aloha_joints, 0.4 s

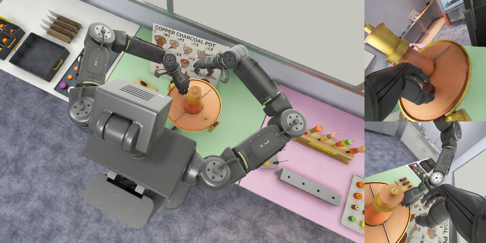R joints 78 37 -79 103 101 -61 -36, 468 -25 377, 3 3 -100, -9 100 3, 30, tips 13 18 105, 20 61 105, 6 60 105, -9 34 55, -18 33 50. L joints 84 32 -121 93 127 -37 -79, 425 63 191, 0 -1 -100, 34 94 -1, 23, tips 13 -21 105, 20 -56 106, 5 -56 106, -8 -34 55, -18 -32 50. Torso joints 902. Base. Camera 24 -140 1228, 24 12 -96, 43 -90 0
[1.458, 0.565, -2.118, 1.622, 2.219, -0.640, -1.370, 0.29, 0.013, -0.021, 0.105, 0.020, -0.056, 0.106, 0.005, -0.056, 0.106, -0.008, -0.034, 0.055, -0.018, -0.032, 0.050, 1.356, 0.654, -1.386, 1.789, 1.766, -1.073, -0.630, 0.37, 0.013, 0.018, 0.105, 0.020, 0.061, 0.105, 0.006, 0.060, 0.105, -0.009, 0.034, 0.055, -0.018, 0.033, 0.050, 0.902, 0.000, 0.000, 0.000]

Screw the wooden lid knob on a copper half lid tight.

[1.427, 0.523, -2.072, 1.536, 2.245, -0.800, -1.552, 0.07, 0.014, -0.034, 0.102, 0.020, -0.051, 0.105, 0.005, -0.050, 0.104, -0.008, -0.034, 0.052, -0.017, -0.033, 0.048, 1.355, 0.653, -1.387, 1.788, 1.766, -1.073, -0.631, 0.38, 0.013, 0.017, 0.105, 0.020, 0.061, 0.105, 0.006, 0.060, 0.105, -0.009, 0.034, 0.056, -0.018, 0.033, 0.050, 0.902, 0.000, 0.000, 0.000]
